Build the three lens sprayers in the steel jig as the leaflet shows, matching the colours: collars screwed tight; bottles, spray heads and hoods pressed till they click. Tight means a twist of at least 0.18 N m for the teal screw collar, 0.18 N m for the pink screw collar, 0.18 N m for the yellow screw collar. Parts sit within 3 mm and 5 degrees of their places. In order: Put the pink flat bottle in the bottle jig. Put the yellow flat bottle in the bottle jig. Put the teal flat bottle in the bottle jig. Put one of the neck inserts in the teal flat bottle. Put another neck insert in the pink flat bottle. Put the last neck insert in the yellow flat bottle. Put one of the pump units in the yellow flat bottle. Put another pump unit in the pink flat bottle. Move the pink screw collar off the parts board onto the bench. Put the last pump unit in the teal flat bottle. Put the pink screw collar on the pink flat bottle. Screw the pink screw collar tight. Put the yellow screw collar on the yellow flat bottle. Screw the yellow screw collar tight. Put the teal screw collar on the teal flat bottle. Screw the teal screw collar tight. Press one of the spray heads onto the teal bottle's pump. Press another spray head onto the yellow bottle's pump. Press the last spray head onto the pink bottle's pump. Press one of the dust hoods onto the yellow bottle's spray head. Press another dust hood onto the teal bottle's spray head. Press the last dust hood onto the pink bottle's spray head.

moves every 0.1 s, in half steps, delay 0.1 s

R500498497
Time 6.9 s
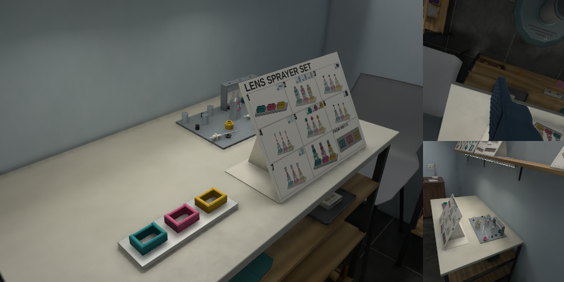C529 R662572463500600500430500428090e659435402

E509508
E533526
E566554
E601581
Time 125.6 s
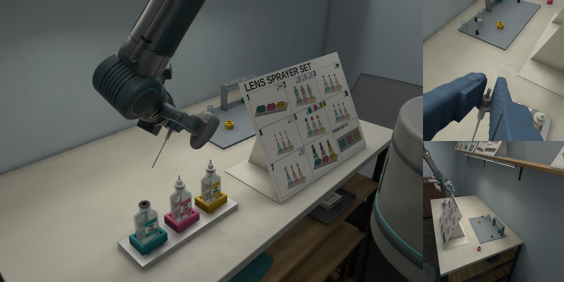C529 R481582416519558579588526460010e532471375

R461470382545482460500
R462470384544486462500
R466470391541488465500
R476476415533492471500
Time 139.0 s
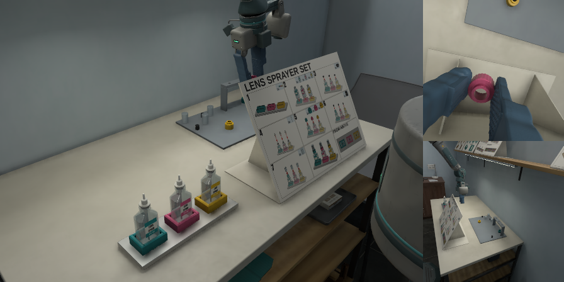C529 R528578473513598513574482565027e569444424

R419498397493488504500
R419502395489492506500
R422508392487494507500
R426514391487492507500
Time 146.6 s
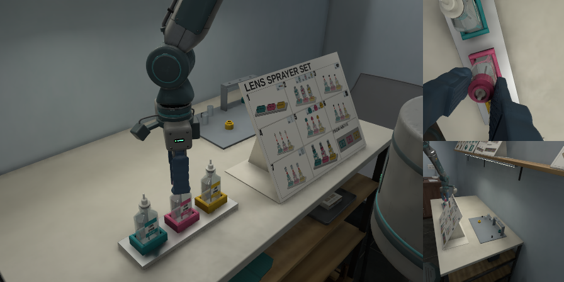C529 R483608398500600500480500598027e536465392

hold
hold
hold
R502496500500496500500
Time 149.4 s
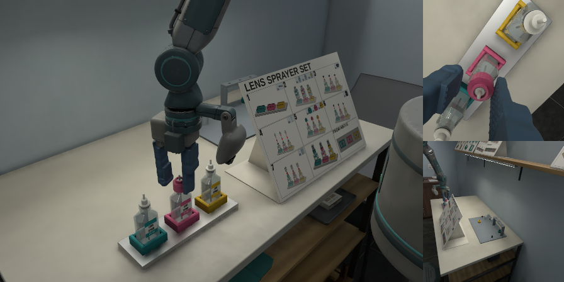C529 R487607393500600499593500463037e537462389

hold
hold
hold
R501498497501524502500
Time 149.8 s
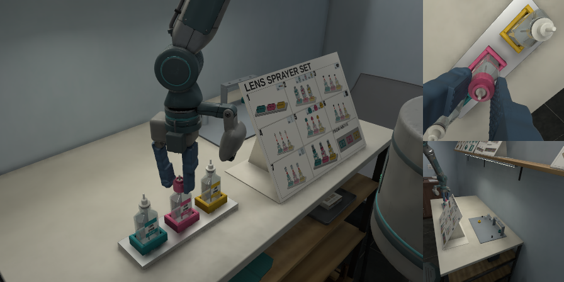C529 R487607394500600499595500469027e537462390

R498498494501550502500
R497498493501582502500
R494498492501604502500
R491498492501616502500
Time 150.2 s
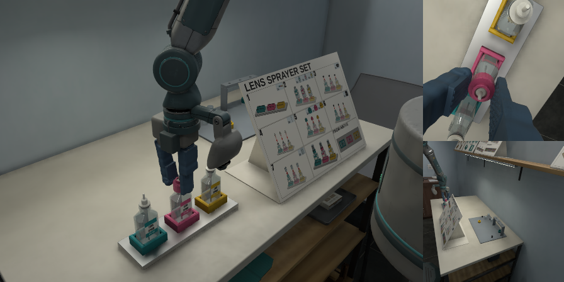C529 R486608393500600499574500433027e537463389

R490498493501618501500
R489498496502620501500
R489498501501620503500
R490498503502620502500
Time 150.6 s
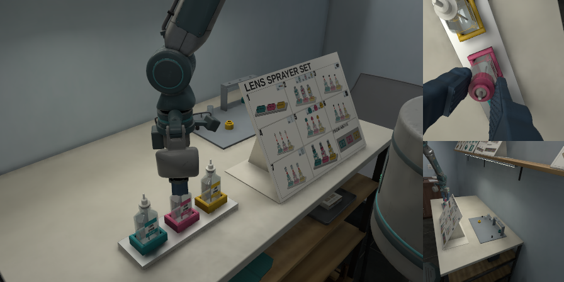C529 R483608391500600500500500400027e536464388

R490498505500620502500
R492498507501620502500
R493498508501618502500
R497498511500618500500
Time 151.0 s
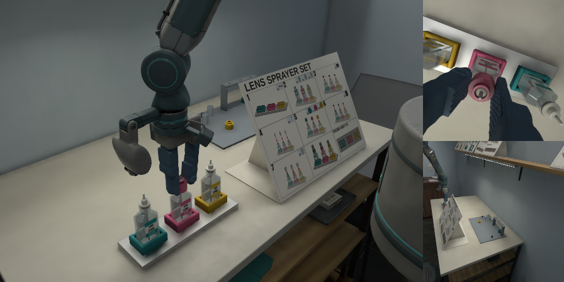C529 R481608393500600500426500433027e535465388

R498498513500620500500
R501498513502620501500
R503498513502620500500
R506498512502620500500
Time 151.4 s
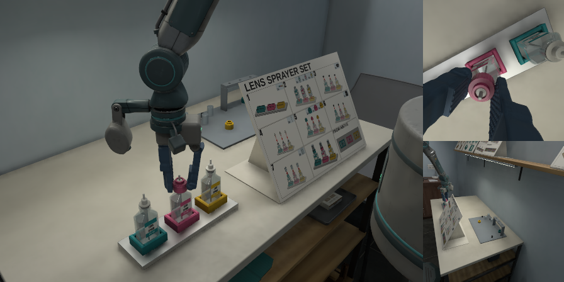C529 R480608395500600500400500510027e535466390

R508498511500616500500
R510498507500596500500
R508498504500572500510
R506498503500540500500
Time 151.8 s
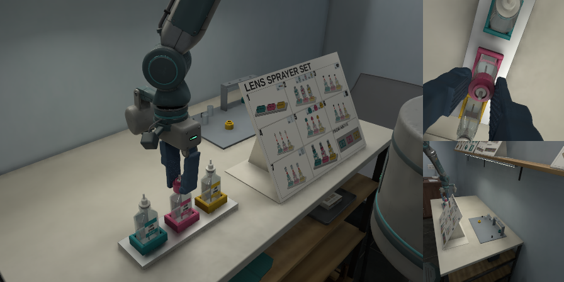C529 R481608398500600500433500574027e535465391

hold
hold
R503496500500494500500
R500496497500476500500
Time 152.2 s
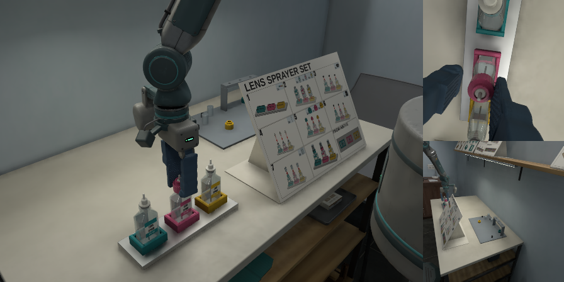C529 R481608398500600500442500581037e535465392

R495496496500452500500
R492498494500420500500
R493498490500396500500
R496498485500382500500
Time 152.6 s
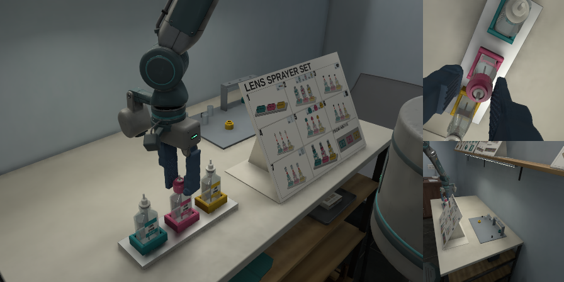C529 R480608397500600500414500551037e535466391

R499496485500380500500
R503496485500380500500
R506496484500380500500
R511498484500380500500
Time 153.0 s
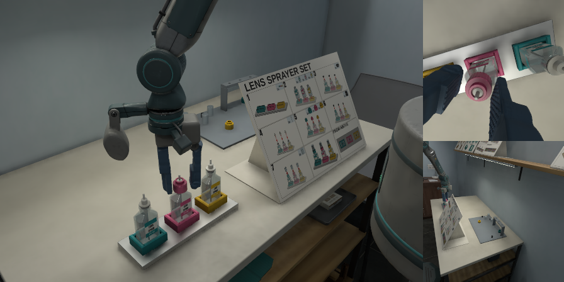C529 R479608394500600501404500471037e535466389

R514498487500382500500
R515498489498382499500
R516496493499382499500
R519496496500380500500
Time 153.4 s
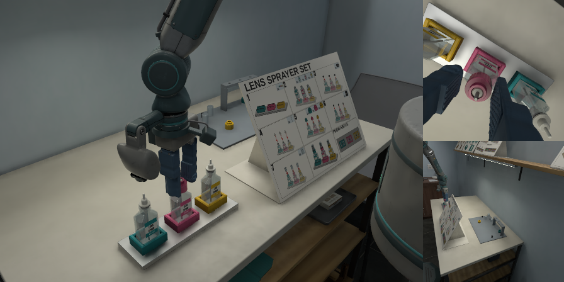C529 R482608391500600500458500409037e535465387

R519496500500380500500
R520496501500380500500
R520498506500382498500
R516498509500382500500
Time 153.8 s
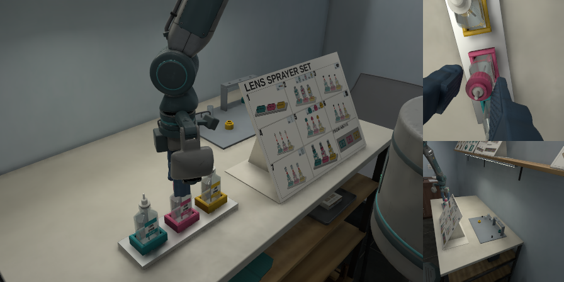C529 R485608391499600500539500408037e536463387

R515498510498384499500
R509498511498404499500
R505496509500428500481
R501496506502460499500
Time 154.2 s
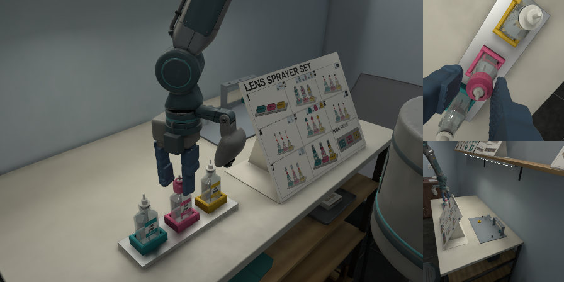C529 R487608393500600499591500458037e537463389

hold
hold
hold
hold
R501498497501524502500
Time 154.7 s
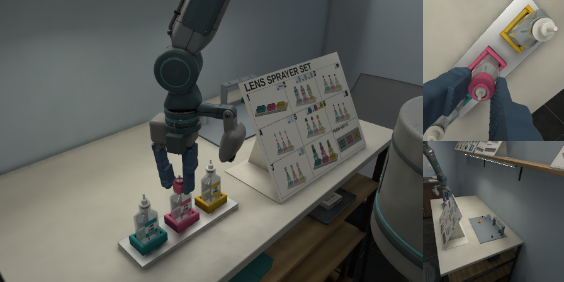C529 R487608394500600500595499469028e537463389

R498498494501550502500
R497498493501582502500
R494498492499604503500
R491498492500618503500
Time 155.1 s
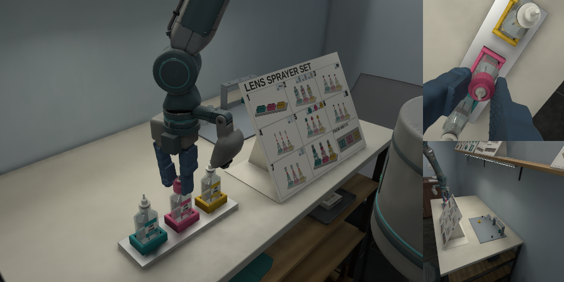C529 R486608393500600500581500441028e537463389

R490498493500620503500
R489498496502620501500
R490498499499620502500
R490498503500620502500
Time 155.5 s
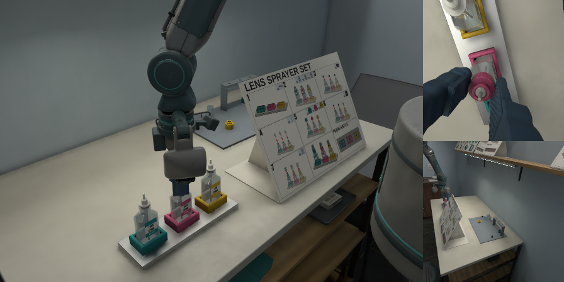C529 R484608391500600500511500401028e536464388

R490498505500618502500
R492498507501618502500
R493498508501620502500
R497498511501620501500
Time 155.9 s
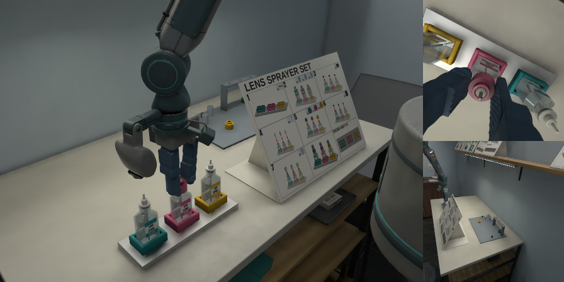C529 R481608392500600500434500425027e535465388

R499498512500620500500
R501498512500620500500
R504498511502620500500
R506498512502620500500
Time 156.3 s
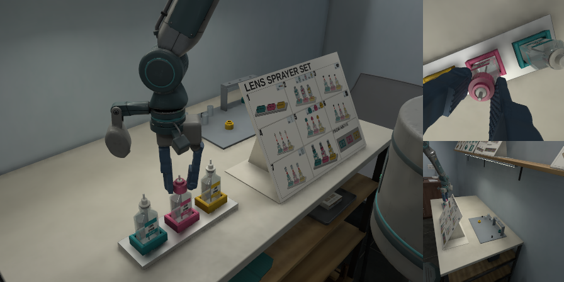C529 R480608395500600500400500499027e535466390

R508498511500616500500
R510498507500596500500
R508498504500572500500
R507498502500542500500
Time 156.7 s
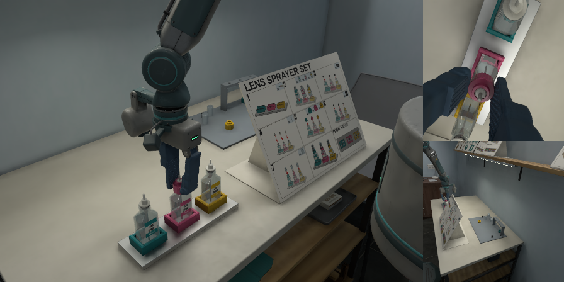C529 R481608397500600500428500569028e535466391

hold
hold
hold
R504498501501510498500
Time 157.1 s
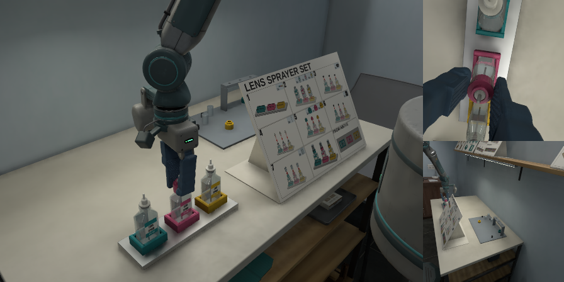C529 R481608398500600500441500581028e535466391

R506498502500518497500
R506498502500522500500
R504496500500522500500
R504496500500516500500
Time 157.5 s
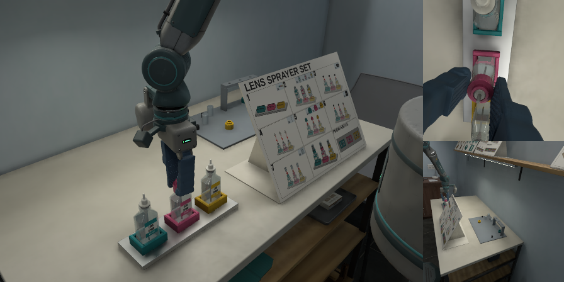C529 R481608398501600500449500586028e535466392

hold
hold
hold
hold
R503496499500500500511
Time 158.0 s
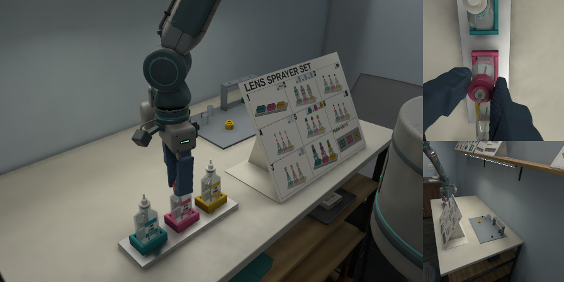C529 R482608398501600501455500589028e535466391

hold
hold
hold
hold
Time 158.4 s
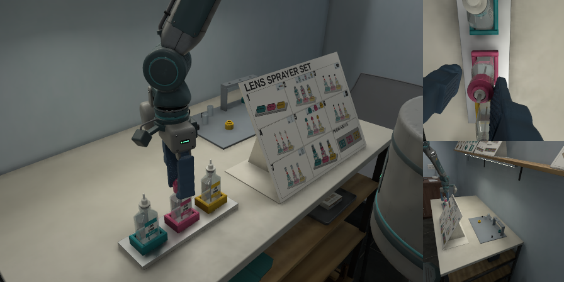C529 R482608398501600501455500589039e535466391

hold
R502496501
hold
R501484503
R501464503
R502442505499498502500
R503426513499494502500
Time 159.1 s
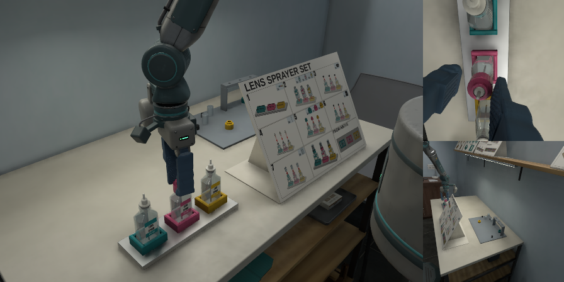C529 R481606398501600501455500589039e536464391

R506438541500480500500
R507470585501458498500
R511502622499440497500
R510518636498432499500
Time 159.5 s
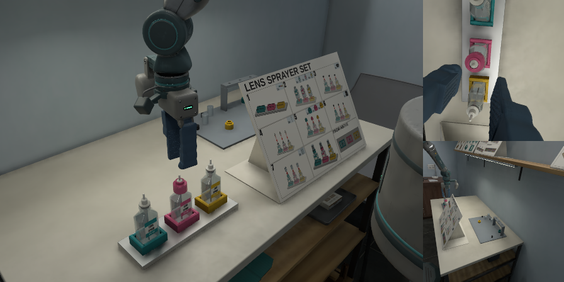C529 R482595406500600501442499582039e542457396

R511520635500432500500
R513520633501432501500
R520520632501432502500
R524522632500430500500
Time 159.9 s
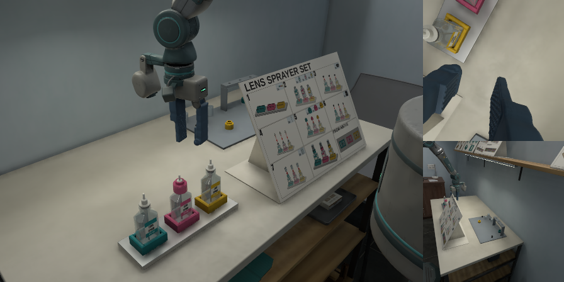C529 R483599434501600500411501546039e542463411

R530522630500430500500
R538522629500430502500
R545520626502432502500
R553520624502432500500
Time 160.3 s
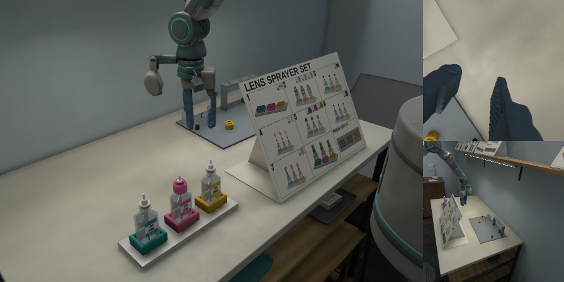C529 R490604464500600499400500493039e546472431

R557522622502430500500
R561522620502430500500
R564520617502432501500
R562520613500434500500
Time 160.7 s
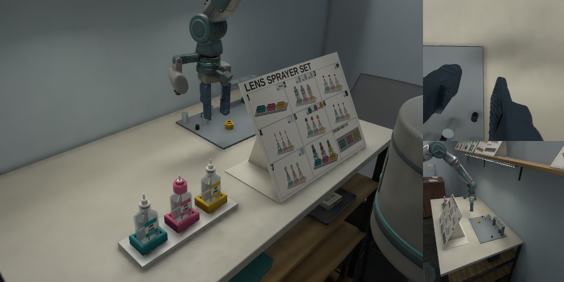C529 R499609485500600500412500452039e551477442

R554518597500444500500
R543514573501458499500
R527506546503472500500
R515500524503484500500
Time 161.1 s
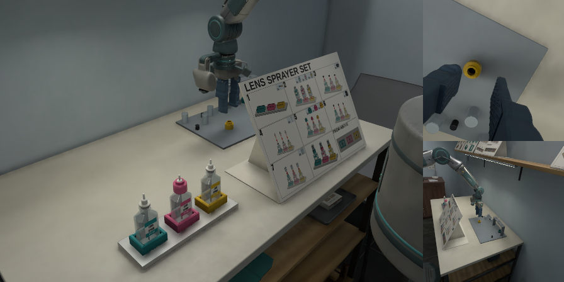C529 R511613507500600499439499421039e558485454

R507500510503492500500
hold
hold
R501496497
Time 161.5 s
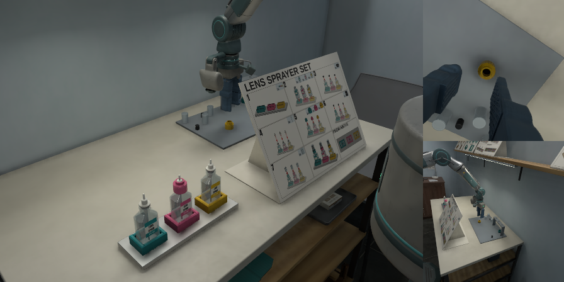C529 R512613509500600500444500417039e559486455

hold
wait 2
R499498496
hold
R499498496
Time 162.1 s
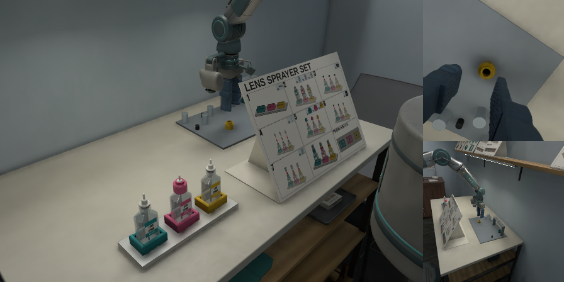C529 R512613509500600500443500418039e558485454

hold
hold
hold
R503498498500480500500
R505498497500458500500
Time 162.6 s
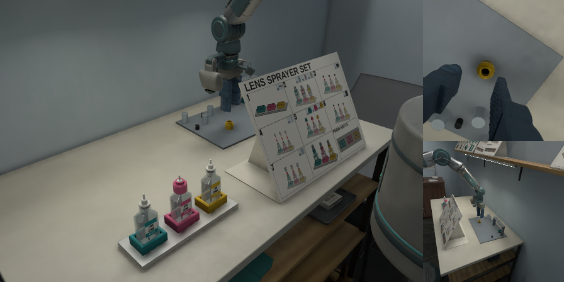C529 R512613509500600500443500418039e558486454

R510498496500432500500
R512496496500414500500
R511496496499404498500
R509496496500406498500
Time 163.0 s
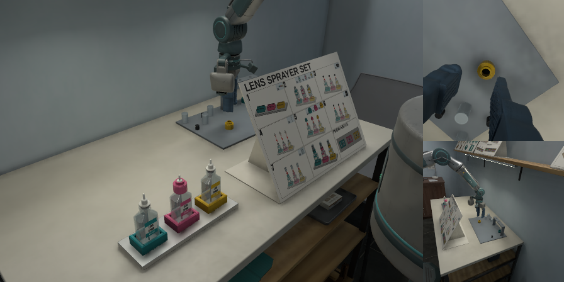C529 R513614508500600500483500402039e559485454

R508498496500422500500
R507498497500444500500
R505498497500466500500
R503496497500482500500
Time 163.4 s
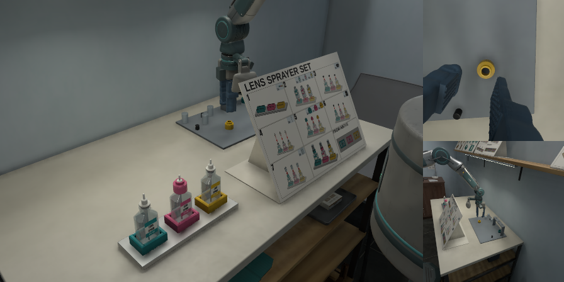C529 R515614508500600500537500407039e560484454

hold
R501496498
hold
hold
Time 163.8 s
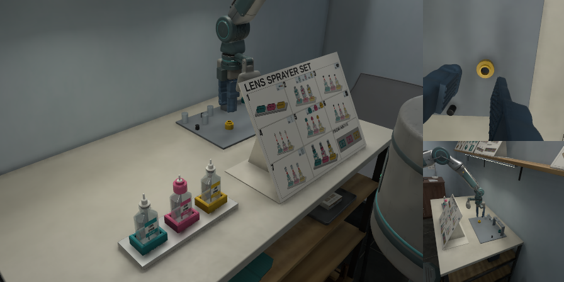C529 R515614508500600500544500410039e560484454

hold
R504516497
R506534496
R506552496
R504554497
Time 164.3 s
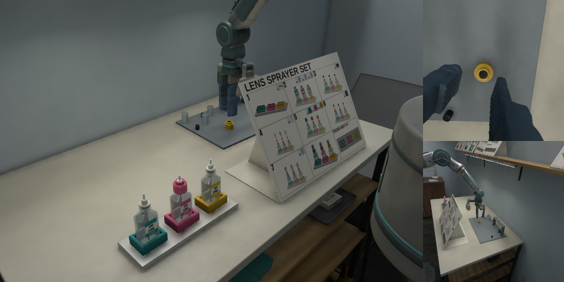C529 R515618508500600500544500410039e559486455

R502554496
R501544498
R501530498
R500516500
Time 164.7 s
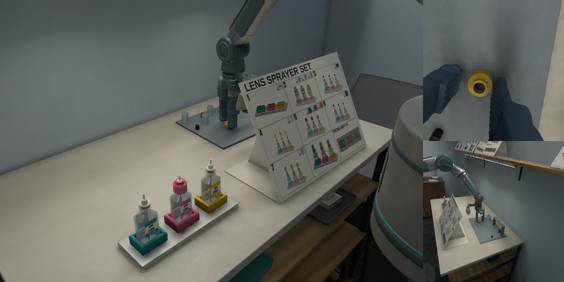C529 R516629508500600500544500410039e558494457

R500506500
hold
hold
R501496498500500500480
hold
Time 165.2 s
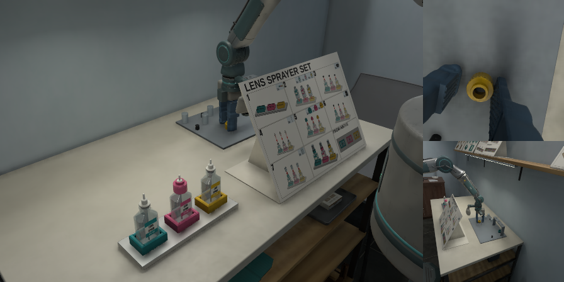C529 R515631508500600500544500410039e557496458

hold
R501498498
hold
hold
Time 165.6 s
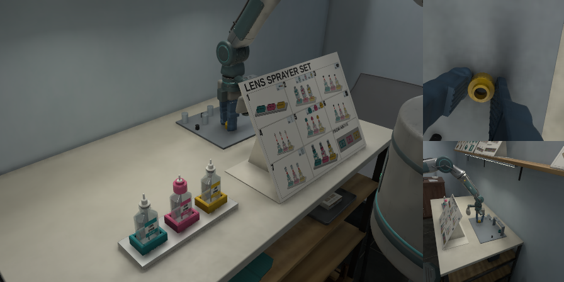C529 R515631508500600500544500410028e557497458

hold
hold
R500472496500498500500
R498444490501492498500
R490414466505474494500
